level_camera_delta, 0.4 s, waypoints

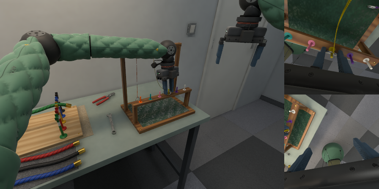R 355 163 543, 0 100 0, 95 0 -30, 110. L 137 356 667, 10 99 -13, 82 -1 57, 31. Camera 490, 0 49 87, 100 0 0

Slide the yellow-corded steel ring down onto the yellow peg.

R500500500 L500500500500500500513
